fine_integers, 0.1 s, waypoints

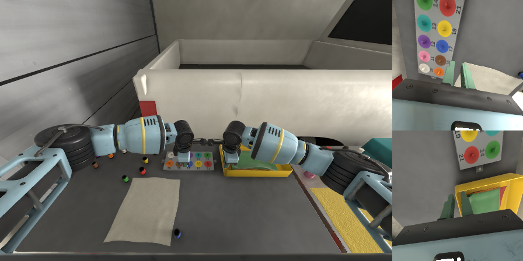R 501 -142 112, 8 0 -100, 100 1 8, 16. L 504 51 113, 9 0 -100, -100 0 -9, 16. Base. Head 0 40. Camera 122 2 635, 77 0 -64, 0 -100 0
50126,-14156,11169,21692,21857,828,1618,50392,5148,11335,-21747,21734,-939,1577,0,0,0,-12,6973

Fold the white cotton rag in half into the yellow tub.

50124,-14279,11162,21701,21865,843,1618,50388,5029,11253,-21655,21635,-1089,1577,-165,1801,0,-31,6973
